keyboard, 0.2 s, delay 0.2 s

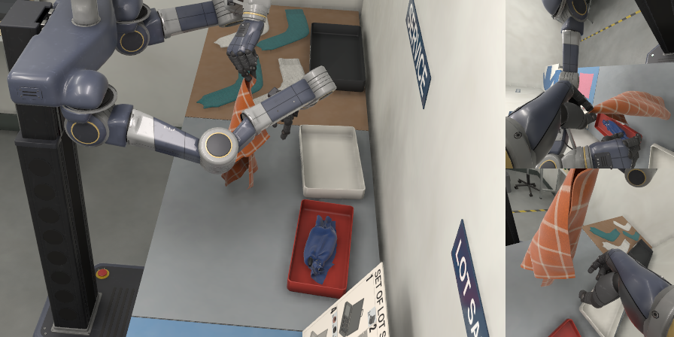R 115 1115 1544, -12 99 -4, -37 0 93, 26, tips 15 18 124, 15 75 126, 6 44 74, -10 40 66, -21 39 60. L 28 945 1533, 32 93 -17, 68 -10 73, 0, tips 13 -38 125, 17 -50 125, 6 -45 62, -10 -43 56, -22 -42 51. Base. Camera 2175, 2 63 78, 100 -4 0

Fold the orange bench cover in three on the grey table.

-
